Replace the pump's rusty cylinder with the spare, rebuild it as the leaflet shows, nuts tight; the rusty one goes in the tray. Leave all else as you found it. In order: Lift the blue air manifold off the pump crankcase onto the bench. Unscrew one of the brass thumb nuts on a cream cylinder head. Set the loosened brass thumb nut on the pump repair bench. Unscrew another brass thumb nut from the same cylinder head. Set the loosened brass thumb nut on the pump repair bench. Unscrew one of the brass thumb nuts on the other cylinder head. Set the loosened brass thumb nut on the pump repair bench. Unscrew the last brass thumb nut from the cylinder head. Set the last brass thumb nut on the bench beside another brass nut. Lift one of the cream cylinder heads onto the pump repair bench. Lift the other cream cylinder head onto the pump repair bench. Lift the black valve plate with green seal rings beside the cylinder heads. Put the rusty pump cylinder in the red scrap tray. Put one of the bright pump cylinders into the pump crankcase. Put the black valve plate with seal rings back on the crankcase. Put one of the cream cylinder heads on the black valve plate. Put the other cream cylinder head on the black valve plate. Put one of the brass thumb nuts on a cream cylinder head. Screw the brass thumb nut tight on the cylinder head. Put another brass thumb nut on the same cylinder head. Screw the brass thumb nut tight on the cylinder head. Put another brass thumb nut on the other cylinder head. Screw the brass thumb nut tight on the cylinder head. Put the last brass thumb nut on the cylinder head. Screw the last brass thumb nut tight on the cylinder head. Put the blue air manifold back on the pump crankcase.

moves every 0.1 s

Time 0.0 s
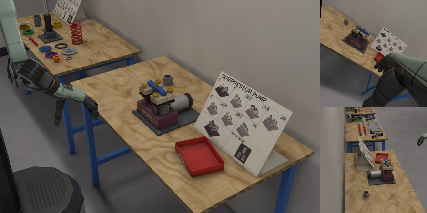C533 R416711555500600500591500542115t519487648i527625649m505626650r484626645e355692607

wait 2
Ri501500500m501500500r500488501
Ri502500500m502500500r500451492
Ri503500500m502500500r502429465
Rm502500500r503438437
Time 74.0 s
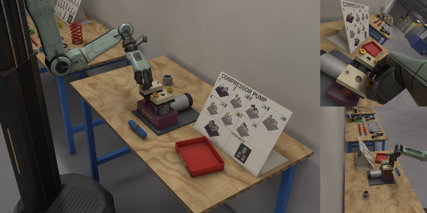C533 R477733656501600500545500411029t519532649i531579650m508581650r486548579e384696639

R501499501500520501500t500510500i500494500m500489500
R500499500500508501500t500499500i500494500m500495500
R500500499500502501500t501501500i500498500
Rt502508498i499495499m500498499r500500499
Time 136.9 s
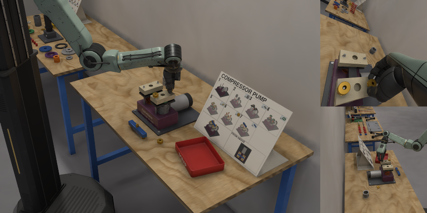C533 R508732646501600500500500600018t518538648i531574650m507574649r487552567e428681627

R499499500500469501500
R499496500500483501500
R499495500
R499496500t502514496i498493498m500493498
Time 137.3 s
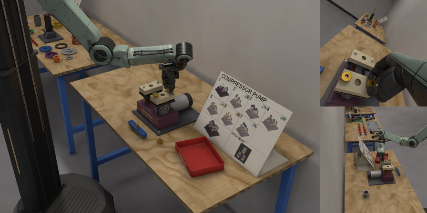C533 R508731646500600500471500596018t518537648i531574650m507574649r487552567e436676627

Rt501511497i498494498m500494498
Rt501512497
Rt501511497
R500498500500501500500i499493498
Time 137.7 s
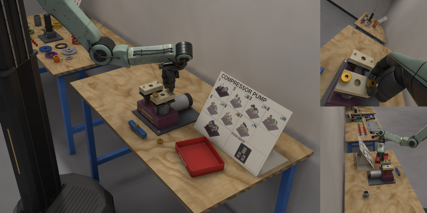C533 R508731646500600500471500596018t518537648i530574650m507574649r487552567e436676627

R500492500500503500500
R500485498500506500500
R503479492500511500500
R508477484500515500500t502513497
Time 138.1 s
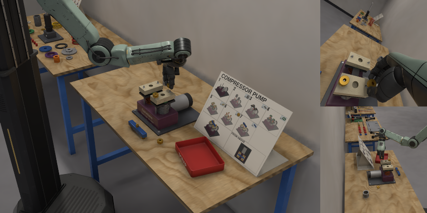C533 R508725644500600500481500598018t518537648i531574650m507574649r487552567e435677626

R513487474500518500500t502515496i499492497m500493497
R517500465500519500500t502517495i499491497m500492497
R518512463500519500500i498490497
R517519465500519500500i498491497
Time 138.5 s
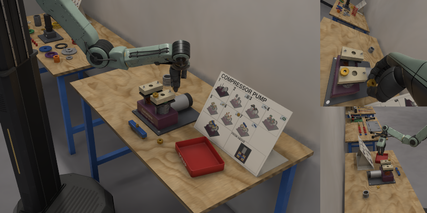C533 R515723631500600500509500600018t519537648i531574650m508574649r487552567e435676620

R514527471500518499500
R512533478500518499500
R508539485499519499500
R505542490499519499500
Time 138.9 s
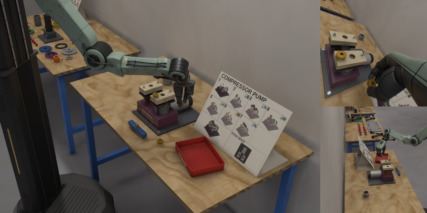C533 R520737620499600501537500593018t519537648i531574650m508574649r487552567e433677616

R502544494499519499500
R501543498499519499500
R499544500499519499500
R499543501499518499500
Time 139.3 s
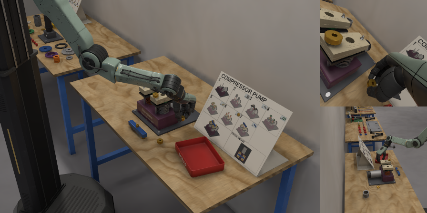C533 R521757618499600500562500579018t519537648i531574650m508574649r487552567e427680617

R499540502500517499500
R500535501500515498500
R499527501499510499500
R499518501499504499500t501512497i499493498m500494498
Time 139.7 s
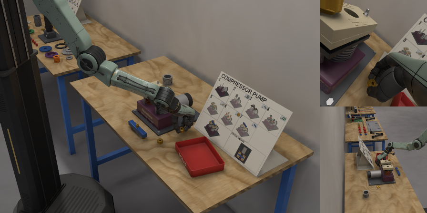C533 R521772618499600501577500563018t519537648i531574650m508574649r487552567e425682619

R500510501499501499500t500504499i500498499m500498499
R499505501t500499500i500501500m500501500
hold
R500500500t500499500i500501500m500501500
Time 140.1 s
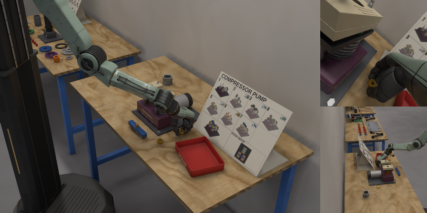C533 R521774619500600500578500563021t518535649i531575650m508575650r487552567e426682619

Ri500501500m500501500
R500500500t500497500i500503500m500504500
Rt501493500i499508500m500508500r500498504
Rt501492500i500508500m500508500r500499506
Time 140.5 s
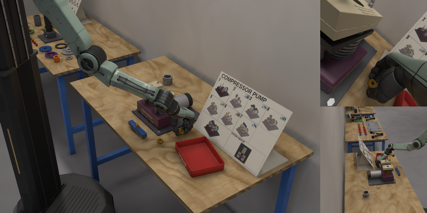C533 R521775619500600500578500563028t518532649i531579650m508579650r487552568e426682619

Rt501495500i500506500r500499506
Rr500499507
R500499500500501500500
R500496500500503500500r500498505
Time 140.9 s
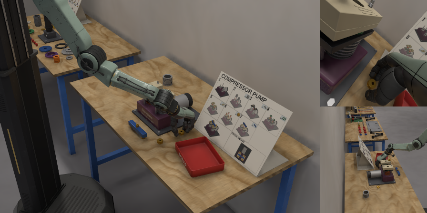C533 R521774619500600500578500562038t519527649i531585650m508585650r487550577e425682619

R500492500500506500500
R500486500500510500500r500499502
R500481500500513500500
R499479501500515500500
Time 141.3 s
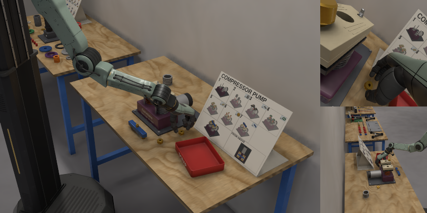C533 R521769618500600500586500551038t519527649i531585650m508585650r487548579e419686622

R500478500500516500500
R500477500500517500500
R500476500500518500500
R500475500500518500500
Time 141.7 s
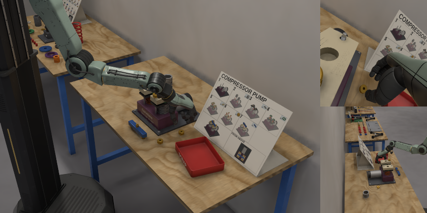C533 R521758619500600500596500526038t519527649i531585650m508585650r487548580e410690626

R500474500500518500500
R500475501500518500500
R500475501500518500500
R498475501500518500500
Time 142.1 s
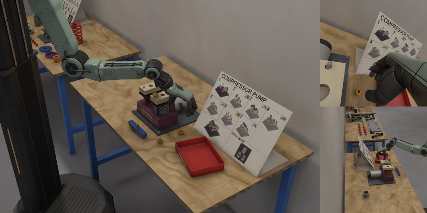C533 R521747619501600500600499499038t519527649i531585650m508585650r487548580e406691629

R497475502500518501500
R495476503500518501500
R494477504499518501500
R491477505499518501500
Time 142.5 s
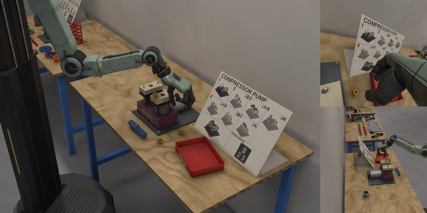C533 R519736620500600500596500471038t519527649i531585650m508585650r487548580e404692632

R489478506500518500500
R487481507500518500500
R485483509500518501500
R482485510500518501500
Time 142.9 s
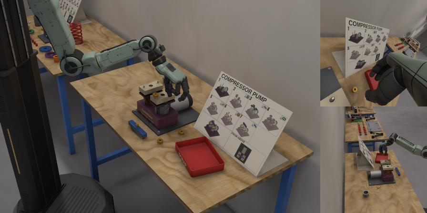C533 R513727623501600500584499445038t519527649i531585650m508585650r487548580e402693635

R481488511500518501500
R480491511500518502500
R479493512500518502500
R478496512500518501500
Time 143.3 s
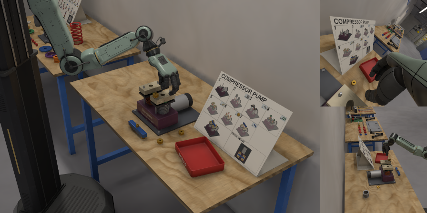C533 R504722628501600500565499424038t519527649i531585650m508585650r487548580e400693637

R478498512500517501500
R478500513500517502500
R479503512500518502500
R482511510500518502500
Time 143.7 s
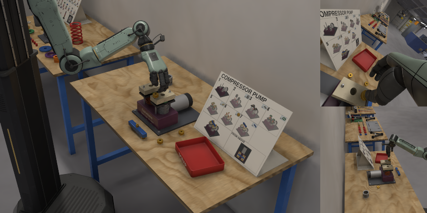C533 R495722633501600500542499409038t519527649i531585650m508585650r487548580e398693640

R487518508501517501500
R494520504501516501500
R498519501500513501500t500502500i500498500m501498500
R500516500500508501500t500506500i500495500m501495500
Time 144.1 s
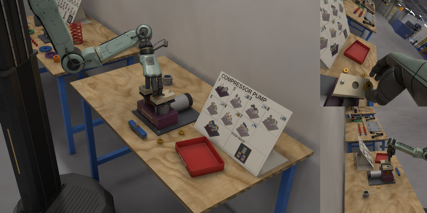C533 R491729635501600500519500402038t519528649i531585650m508584650r487548580e400693641

R500512500t500509500i500492500m500492500
R500506500t500511500i500490500m500490500
Rt500501500i500499500m500499500
Rt501506498i499500499m500500499r500500498
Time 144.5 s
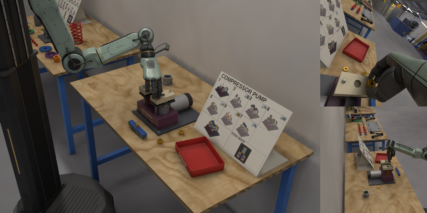C533 R491733635500600500516500401022t519534649i531576650m508575650r487548580e401693641

Rt501512496i499498498m500498498r500500496
Rt502517495i499494498m499495497
Rr500500496
R500499499500492500500t502517495i499493498m500495498r500500497
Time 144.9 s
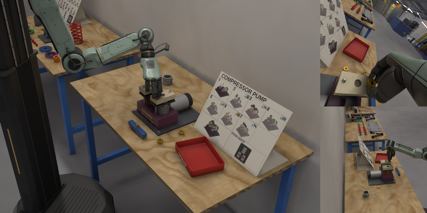C533 R491733635500600500516500401020t520536648i530576649m508575648r487548575e400693641

R500499498500479500500m500495499r500500497
R500500498500468500500t501516495r500501497
R500500498500463500500r500501497
R500499498500462499500m500496499r500501497
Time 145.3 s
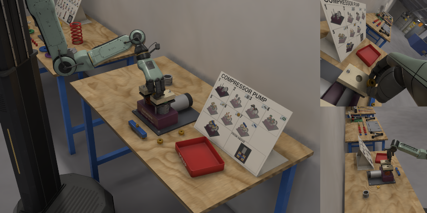C533 R491733635499600500556501417019t520537648i530576649m508574648r487549571e390695638

R500499499500463499500r500501497
R500500499500466499500
R501500499500468499500
R501499499500469499500i499492498r500502499
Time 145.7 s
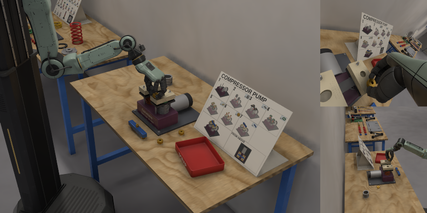C533 R491733635499600500590500456019t520537648i530576649m508574648r487550569e379696635

R500499499500469499500
R500500500501470499500
R501500500501470500500
R500499500500470500500
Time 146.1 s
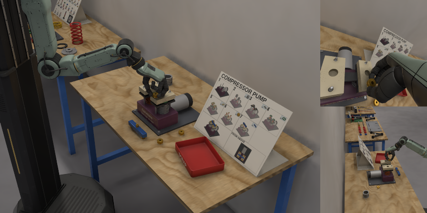C533 R491733635500600500600500501019t520537648i530576649m508574648r487552568e378696634

R500499500500470500500
R500500500500471500500
R500500500500469500500
R500500500501466500500
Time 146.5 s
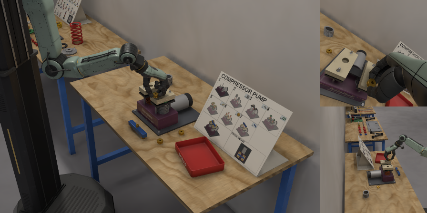C533 R491733635501600499589500545019t519538648i530576649m508575649r487552568e384696633

R500500500501464501500
R500500501500462501500
R500500501499459501500
R499500501500459501500
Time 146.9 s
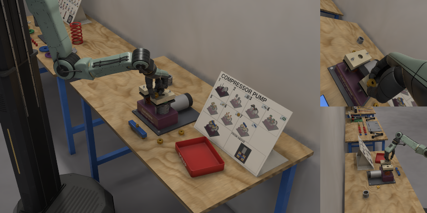C533 R491733635501600500549500587019t519538648i530576649m508575649r487552568e399693628

R499499501500463501500
R499499500500470501500t502510498i499495499m500496499
R499499501500482501500t501502500i500499500m500499500
R498499501500497500500t501500500i500501500m500501500
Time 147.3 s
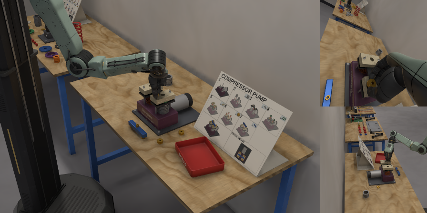C533 R491733635500600500506500600020t518536648i530576649m508575649r487552568e412689625

R498500500500515500500t500500499
R499500500500529500500i500502500m500502500
R499500500499539500500t500500499i500502500
R499500500499544500500t501497500i500504500m500503500
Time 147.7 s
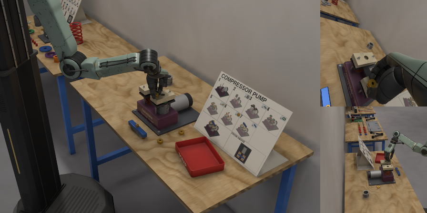C533 R491733635500600500542500591023t518535647i530578649m508577649r487552568e402692627

R500500500500543499500i500502500m500503500
R501500499500540499500
R501499499500538499500r500500501
R501499499500536499500t500498500i500501500m500502500r500498505
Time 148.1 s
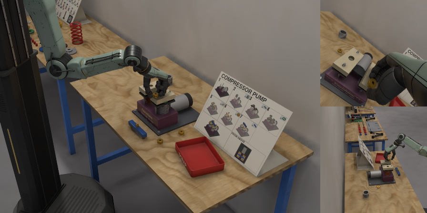C533 R491733635499600500586501551028t519533648i530580649m508580649r487552568e386695632

R500499500499533498500t500498501i500502501r500497508
R500499500499531498500m500502501r500497508
R501498500500531499500t501498501i500502501r500499506
R501498499500531499500r500499504
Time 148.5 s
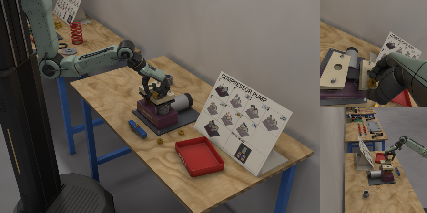C533 R491733635499600501600501506033t519530648i530582650m508582650r487549577e378696634

R501499499499530499500
R501499500499530499500
R500499501499530499500r500500501
R500499500499531499500
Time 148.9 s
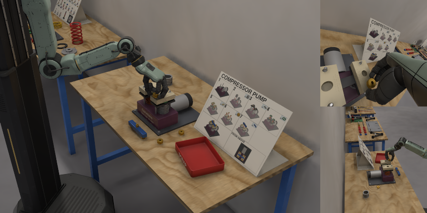C533 R491733635500600500592500460034t520530649i530582650m508582650r487548579e378696635

R501499500500531500500
R501500500500532500500
R501500500500536500500
R501499500500539501500t500501500i500498500m500499500
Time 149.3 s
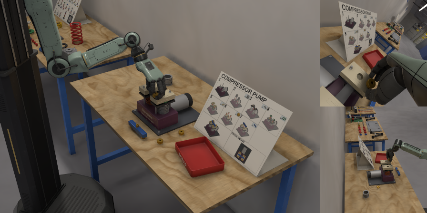C533 R491733635501600501561500421034t520530649i530582650m508582650r487548580e387695637

R501499500500537501500t500504500i500495500m500496500
R501499501499533501500t500508500i500494500m500492500
R500499500499524501500t500510500i500494500m500495500
R500500500500511501500t500504500i500494500m500495500
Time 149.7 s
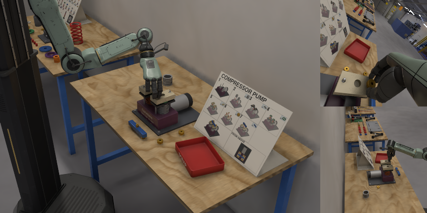C533 R491732635501600500517499401023t519534649i530577650m508576650r487548580e400693641

R500500499500494501500t501502499i500498499m500499499
R500500499500478501500t502508497i500495498m500496498r500500498
R500500499501467500500t502514495i499493497m500495497r500500496
R500500499501462500500t500515496m500495498
